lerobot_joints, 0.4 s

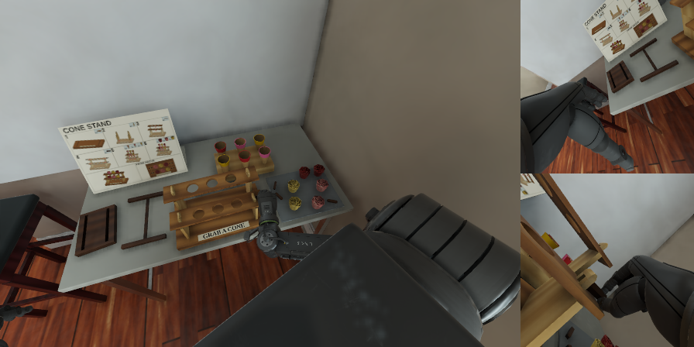R joints -5 32 -44 96 -73 -75 101, 439 -283 136, 61 -49 -63, 60 -23 76, 0, tips 12 31 104, 15 48 106, 5 38 53, -8 36 47, -19 35 43. L joints -32 56 18 134 40 -64 30, 376 350 262, 0 0 -100, -100 0 0, 81, tips 13 10 103, 18 -89 104, 3 -89 105, -11 -90 102, -24 -88 86. Torso joints 931. Base. Head -34 52. Camera 113 -41 775, 51 -35 -78, -57 -82 0
{"right_j1.pos": -5.3, "right_j2.pos": 32.4, "right_j3.pos": -43.5, "right_j4.pos": 96.0, "right_j5.pos": -73.0, "right_j6.pos": -74.7, "right_j7.pos": 101.4, "right_grip.pos": 0, "right_thumb_x.pos": 11.7, "right_thumb_y.pos": 31.4, "right_thumb_z.pos": 103.8, "right_index_x.pos": 14.6, "right_index_y.pos": 48.2, "right_index_z.pos": 106.0, "right_middle_x.pos": 5.4, "right_middle_y.pos": 38.1, "right_middle_z.pos": 52.6, "right_ring_x.pos": -8.2, "right_ring_y.pos": 36.3, "right_ring_z.pos": 47.1, "right_little_x.pos": -18.5, "right_little_y.pos": 35.3, "right_little_z.pos": 42.6, "left_j1.pos": -31.5, "left_j2.pos": 56.1, "left_j3.pos": 18.3, "left_j4.pos": 133.5, "left_j5.pos": 40.1, "left_j6.pos": -64.5, "left_j7.pos": 29.5, "left_grip.pos": 100, "left_thumb_x.pos": 12.6, "left_thumb_y.pos": 10.3, "left_thumb_z.pos": 103.3, "left_index_x.pos": 17.7, "left_index_y.pos": -89.0, "left_index_z.pos": 104.3, "left_middle_x.pos": 3.4, "left_middle_y.pos": -89.5, "left_middle_z.pos": 105.3, "left_ring_x.pos": -10.6, "left_ring_y.pos": -90.1, "left_ring_z.pos": 102.1, "left_little_x.pos": -23.7, "left_little_y.pos": -87.8, "left_little_z.pos": 85.8, "t1.pos": 931.4, "forward.pos": 0.0, "left.pos": 0.0, "turn_left.pos": 0.0, "pan.pos": -34.5, "tilt.pos": 51.5}

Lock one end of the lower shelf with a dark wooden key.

{"right_j1.pos": -6.3, "right_j2.pos": 32.4, "right_j3.pos": -42.2, "right_j4.pos": 96.0, "right_j5.pos": -73.6, "right_j6.pos": -73.7, "right_j7.pos": 101.6, "right_grip.pos": 0, "right_thumb_x.pos": 15.1, "right_thumb_y.pos": 40.9, "right_thumb_z.pos": 100.5, "right_index_x.pos": 15.4, "right_index_y.pos": 34.3, "right_index_z.pos": 100.8, "right_middle_x.pos": 5.4, "right_middle_y.pos": 37.6, "right_middle_z.pos": 53.1, "right_ring_x.pos": -8.3, "right_ring_y.pos": 35.6, "right_ring_z.pos": 46.9, "right_little_x.pos": -18.3, "right_little_y.pos": 35.3, "right_little_z.pos": 42.6, "left_j1.pos": -31.5, "left_j2.pos": 56.1, "left_j3.pos": 18.3, "left_j4.pos": 133.5, "left_j5.pos": 40.2, "left_j6.pos": -64.5, "left_j7.pos": 29.5, "left_grip.pos": 100, "left_thumb_x.pos": 12.6, "left_thumb_y.pos": 10.3, "left_thumb_z.pos": 103.3, "left_index_x.pos": 17.8, "left_index_y.pos": -89.0, "left_index_z.pos": 104.3, "left_middle_x.pos": 3.4, "left_middle_y.pos": -89.5, "left_middle_z.pos": 105.3, "left_ring_x.pos": -10.6, "left_ring_y.pos": -90.1, "left_ring_z.pos": 102.1, "left_little_x.pos": -23.7, "left_little_y.pos": -87.8, "left_little_z.pos": 85.8, "t1.pos": 931.0, "forward.pos": 0.0, "left.pos": 0.0, "turn_left.pos": 0.0, "pan.pos": -34.3, "tilt.pos": 51.6}
